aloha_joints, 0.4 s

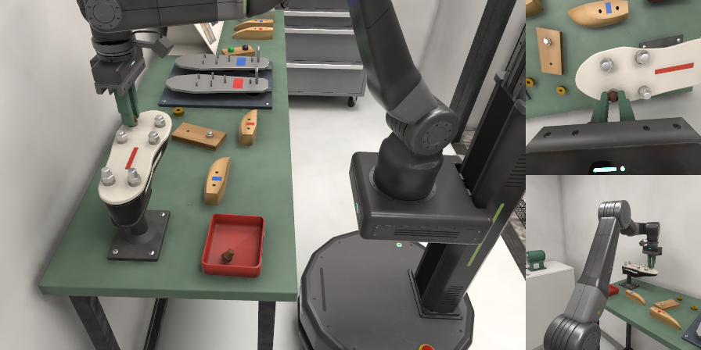R joints -19 42 48 0 90 24, 661 144 170, 1 0 -100, 8 100 0, 16. Torso joints 331. Base. Camera 389 794 595, 2 -76 -65, -100 -5 2
[-0.340, 0.732, 0.836, 0.002, 1.565, 0.417, 0.14, 0.331, 0.000, 0.000, 0.000]

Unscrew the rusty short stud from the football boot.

[-0.340, 0.733, 0.834, 0.003, 1.571, -0.518, 0.00, 0.331, 0.000, 0.000, 0.000]
